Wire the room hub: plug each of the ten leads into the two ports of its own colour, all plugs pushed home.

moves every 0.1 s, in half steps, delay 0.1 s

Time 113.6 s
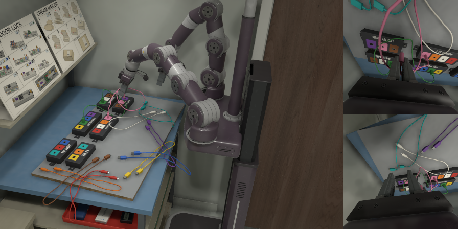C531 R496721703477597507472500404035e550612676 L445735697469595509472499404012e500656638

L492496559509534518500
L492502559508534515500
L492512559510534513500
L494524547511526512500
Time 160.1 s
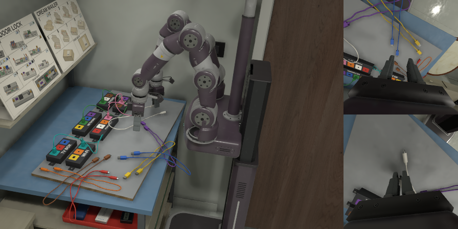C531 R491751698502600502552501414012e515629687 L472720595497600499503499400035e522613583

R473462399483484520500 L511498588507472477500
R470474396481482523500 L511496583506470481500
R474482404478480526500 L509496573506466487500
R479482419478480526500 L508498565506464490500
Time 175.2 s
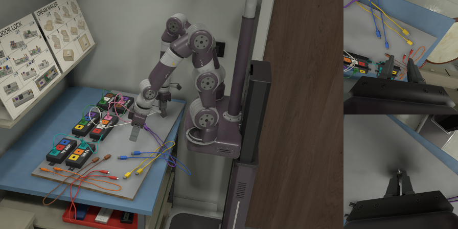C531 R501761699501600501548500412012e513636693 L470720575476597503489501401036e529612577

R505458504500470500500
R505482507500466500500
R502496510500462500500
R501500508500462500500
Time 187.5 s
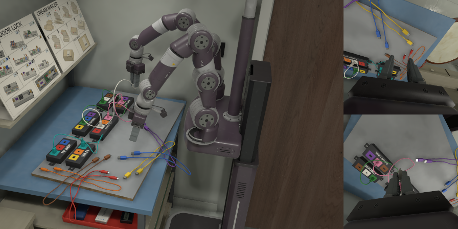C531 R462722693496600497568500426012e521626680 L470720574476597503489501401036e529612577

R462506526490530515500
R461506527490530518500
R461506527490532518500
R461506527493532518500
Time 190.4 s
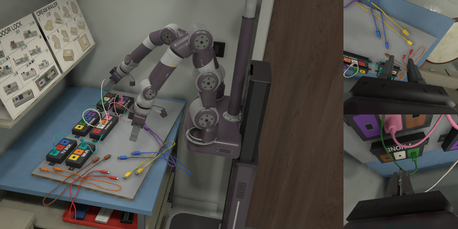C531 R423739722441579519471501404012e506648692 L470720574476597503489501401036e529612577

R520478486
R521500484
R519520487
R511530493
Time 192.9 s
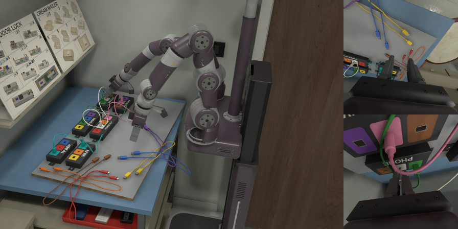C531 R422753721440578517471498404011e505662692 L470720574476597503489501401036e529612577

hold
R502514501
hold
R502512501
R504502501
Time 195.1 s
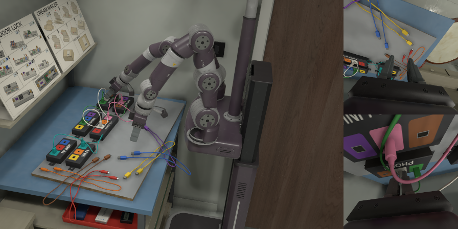C531 R422755721440578517471498404012e505665692 L471720574476597503489501401036e529612577

R510530501
R507522501498500493500
R504514501
R504512501498500496500
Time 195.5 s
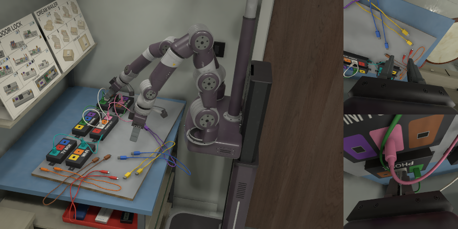C531 R422755721440578517471498404011e505665692 L470721574476597503489501401036e529612577

hold
hold
R504506501498500499510 L479510540499508504500
R503498500500500500500 L457520579499518507500
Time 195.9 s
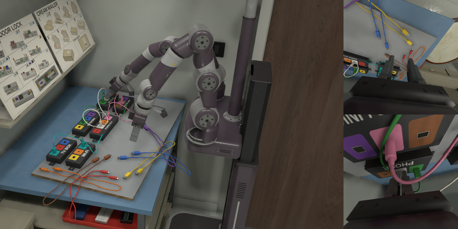C531 R422755721440579516471498404011e505664692 L470721575475597503489500401036e529612577

R510488498500500500500 L449524593499520510500
R520470496 L451522592501520511500
R537442490 L453522592502520510500
R549416486 L453522592502520510500
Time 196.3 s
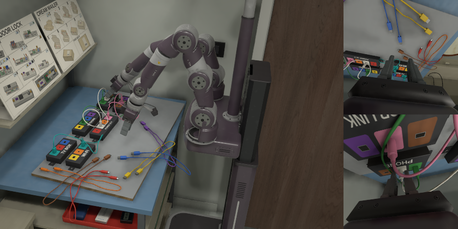C531 R425751720440578516471498404021e508662691 L458726595470595506474498403036e517615582

R560414482498500496500 L454522595504520511500
R571422482498500490515 L452522596504522511500
R588442477496500486500 L451524595505522510500
R599462474494500482500 L451524595505520510500
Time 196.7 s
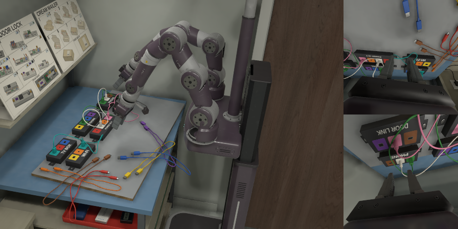C531 R438733717443581516471498404036e518643688 L447732615466593512460497409036e506620591

R606472472494498479500 L452524596504520511500
R610478473495498478500e543432487 L454524595504520511500e467546545
R613480472495500478500e547438485 L453528592505520510500e467550545
R611482471493500478500 L455530587505518510500e462552544
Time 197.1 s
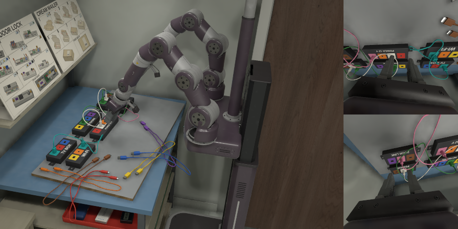C531 R461727711455588512471499404036e530627684 L436737635462590519447496415036e497629602

R611480471494500476500 L461534567505514507500e465548538
R611480471495500478500e556460477 L472536542503508505500e474546525
R611480471495500478500e555462476 L485524521e484530513
R603482472494500479500 L495506509e493510505
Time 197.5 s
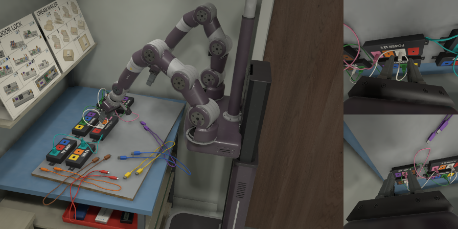C531 R485723705469595509471499404036e544618679 L428745647461589524440495420036e489640609

R565488482496500486500 L502498501502502501500
R524496494 L503498500
hold
R500498500
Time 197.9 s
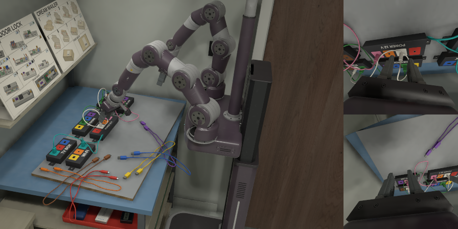C531 R496721702476597506471499404036e552614675 L428745648460588525440495420036e489641610

hold
R504498498
hold
hold
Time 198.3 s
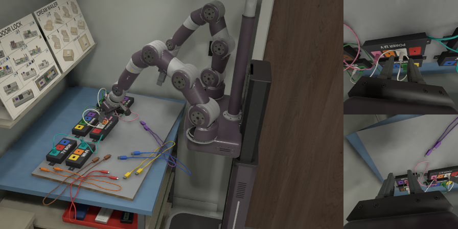C531 R496721702476597506471499404036e552614675 L428745648460588525440495420036e489641610

L490506505500500500487
L480516512501500498500
L478520513
L484522510
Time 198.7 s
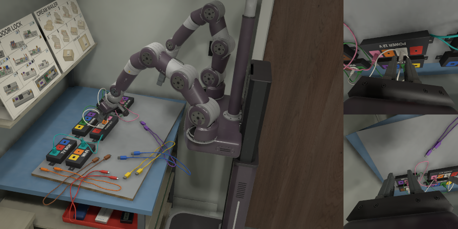C531 R496721702476597506471499404036e552614675 L425748650461589525440496420023e487644611

L490514505500500500500
L496506502
L500502500
hold
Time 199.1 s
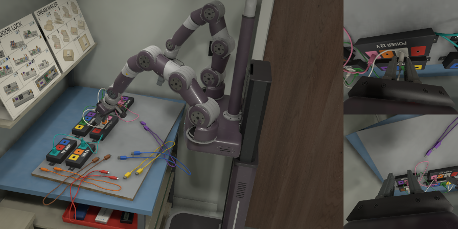C531 R496721702476597506471499404036e552614675 L422751651461589525440496420023e484648612

hold
L503498497500500500477
hold
hold
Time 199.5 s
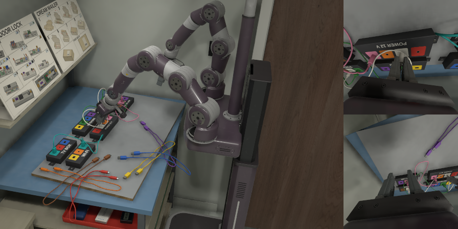C531 R496721702476597506471499404036e552614675 L422751651461589525439496420011e484648612

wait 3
L501494498
L501492498
L501488498
L501484498
hold
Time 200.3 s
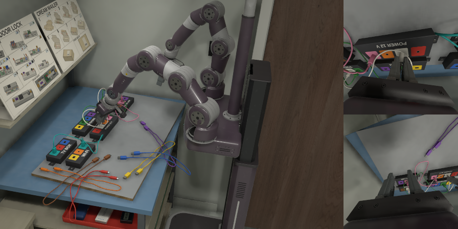C531 R496721702477597506471499404036e552614675 L422751651462589525439496420011e484648612

L503488497
hold
L501500498
hold
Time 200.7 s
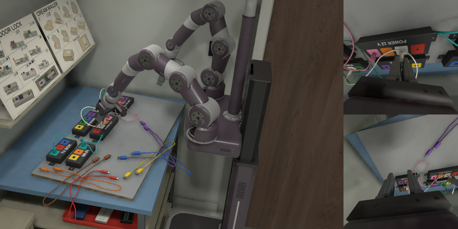C531 R496721702476597506471499404036e552614675 L423749651461589525440496420011e485647612

hold
hold
L505498497
L508500494
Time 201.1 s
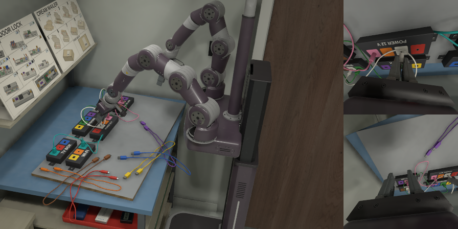C531 R496721702476597506471499404036e552614675 L423749651461589525439496420011e485647612

L511500491
L512500486
L512498486
L509496489
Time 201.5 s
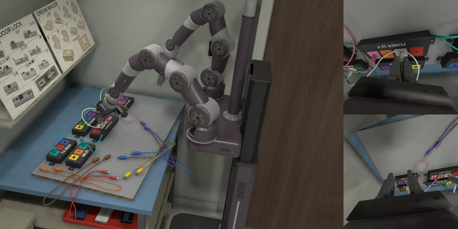C531 R496721702476597506471499404036e552614675 L424750650461589525439496420011e486646611

L501498498
L494496508
L490496512
L488498511
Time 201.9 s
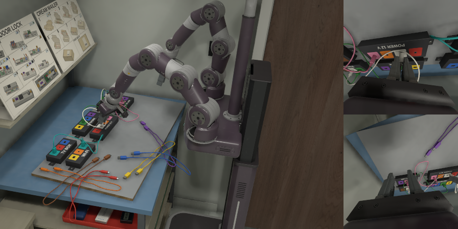C531 R496721702476597506471499404036e552614675 L424749649461589525439496420011e486646611

L494496508
hold
hold
L501498498
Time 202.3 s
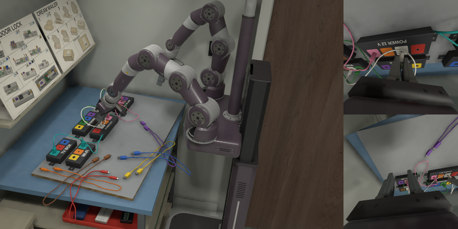C531 R496721702476597506471499404036e552614675 L423749651461589525440496420011e485647612

hold
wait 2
L503494497
L504490495
L506492492
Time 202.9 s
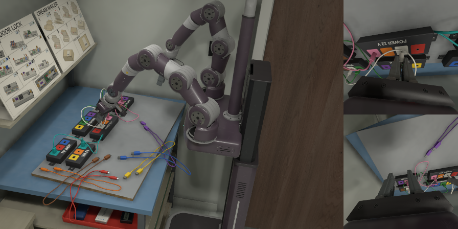C531 R496721702476597506471499404036e552614675 L423749651461589525439496420011e485646612

L508494491
L505494494
L504496495
hold
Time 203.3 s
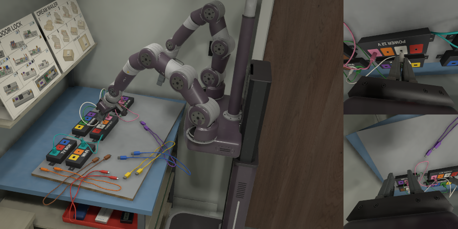C531 R496721702476597506471499404036e552614675 L424747650461589525440496420011e486645611

hold
L501498498499500492500
L500498500497500482500
L498498499496500480500
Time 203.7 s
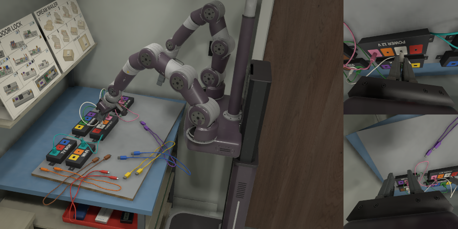C531 R496721702476597506471499404036e552614675 L424747650464590525439498420011e486645611

L498498499496500480500
L500498500497500479500
L500498500497500479500
L500500500496500480500
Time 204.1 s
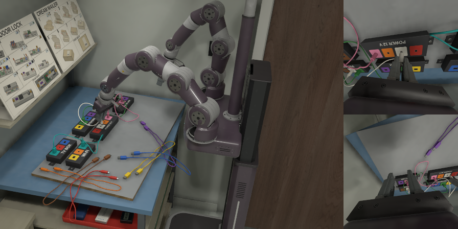C531 R496721702476597506471499404036e552614675 L423747650479595522440505420011e482648611

L500500500496500480500
L498498499497500479500
L498498499497500482500
L500504500499500489500
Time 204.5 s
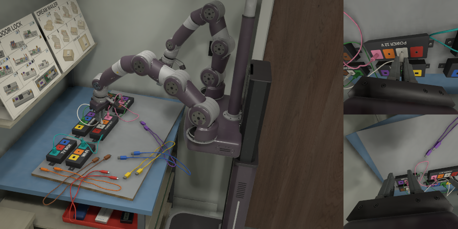C531 R496721702476597506471499404036e552614675 L423747650494598519441512420011e478654611

L503508500
L503508500
L501506498
L501506498
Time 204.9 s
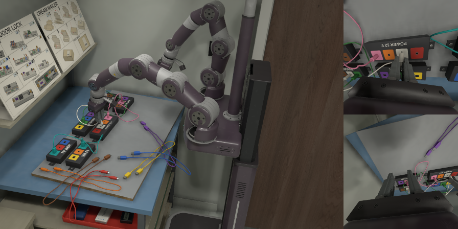C531 R496721702476597506471499404036e552614675 L423749650499598518442514420011e476658611

L498504499
hold
L501500498
hold
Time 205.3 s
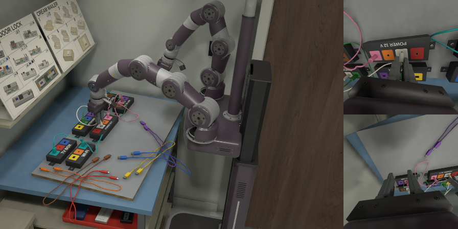C531 R496721702476597506471499404036e552614675 L422750650499598518442514420011e476659612

hold
L503502497
L503510497498500499500
L507516495
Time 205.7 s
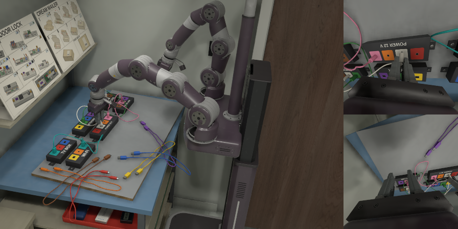C531 R496721702476597506471499404036e552614675 L422751650499598518442514420011e476659612

L510526495497500497500
L512532492
L513536490497502495500
R500498497 L513532490
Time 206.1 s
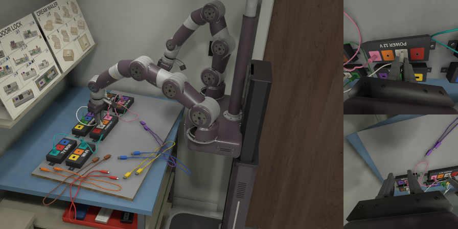C531 R496721702476597506471499404036e551614675 L422751650499598518442514420012e475660612

L513526490
L512518492497500497500
L509512492498500499500
L508510494498500499500
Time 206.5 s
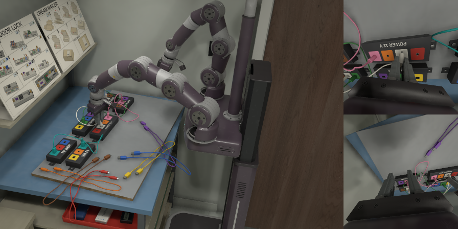C531 R496721702476597506471499404036e552614675 L422752651499598518442514420011e475660612

hold
hold
L504504495498500499510
L503496497500500500500
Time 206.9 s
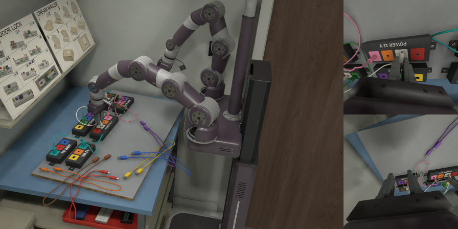C531 R496721702476597506471499404036e552614675 L422752651499598518442514420011e475660612

L501486496
L500472494
L502468494
L504466493
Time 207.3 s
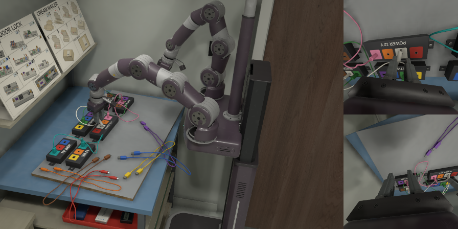C531 R496721702476597506471499404036e552614675 L422748650499598518442514420021e476658611

L501466493
L501470493500500500503
L502480494
hold
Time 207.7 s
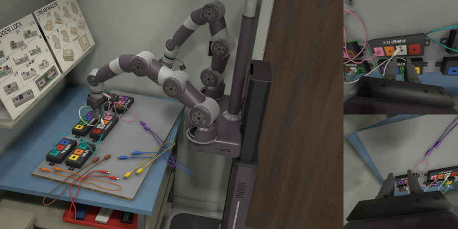C531 R496721702476597506471499404036e552614675 L422741649499598518442514420024e477654610

hold
hold
L501498498
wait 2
R476508479494510495500 L520480467500494503512
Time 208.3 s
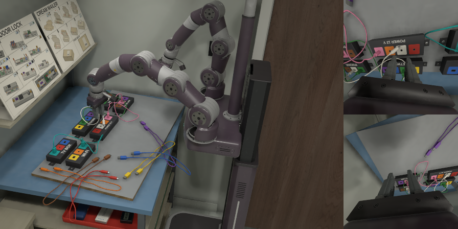C531 R496721702476597506471499404036e552614675 L422741649499598518442514420024e478653610

R449518462486522488500 L542462436499486504500
R437520454482526487500 L552464421498484506500
R435518453482526490500 L554472415498482506500
R436520451481524492500 L558476413497482503500
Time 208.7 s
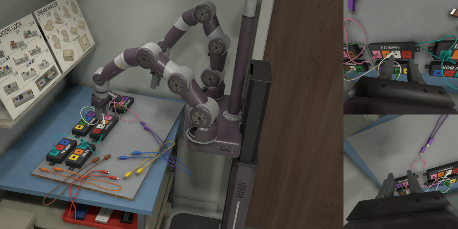C531 R487724696484599501458494409036e541616678 L429736638494598518448512415036e485640603

R436520451479524490500 L558478413497482503500
R434520451478526492500 L558478413496482505500
R431520452478526495500 L558478413496484505500
R431520452477526496500 L558478413495484503500
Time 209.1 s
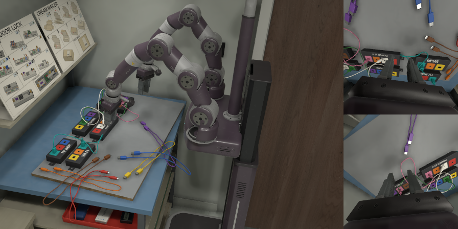C531 R472729686492599489441486420036e525622680 L441731619487598515460509409036e497627593

R429518450477524496500 L560480411495482503500
R426518451477524499500 L558480413495482503500
R425520449477526499500 L558478413495482503500
R425520449476526501500 L558478413495482503500
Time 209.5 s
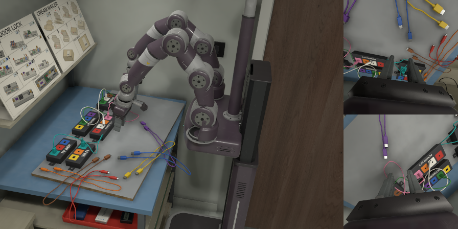C531 R457733675493597475427478436036e511630680 L453726600482598511472505404036e510619584

R423520448475524502500 L558480413495482503500
R423522448476524503500 L557480415495482503500
R426528448478522505500 L555480420495484503500
R444534455483516504500 L534488450496490502500
